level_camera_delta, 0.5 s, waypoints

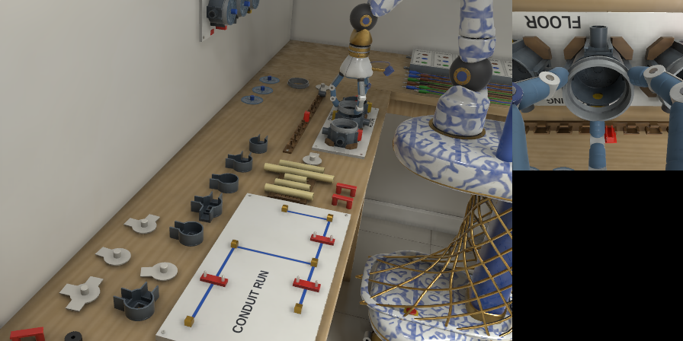R 307 577 1457, 0 100 0, -73 0 -68, 66, tips 0 -40 146, 36 21 146, -36 21 146. Base. Camera 655, 2 49 87, 100 -5 0

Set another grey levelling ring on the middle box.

R501508500499500500485t500513497i482490495m518491495 B500500500
